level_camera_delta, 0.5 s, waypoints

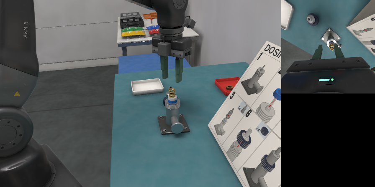R 75 298 693, 0 100 0, 74 0 -67, 40. Camera 461, -3 45 89, 100 7 0

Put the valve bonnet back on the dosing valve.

R507540607500500500514
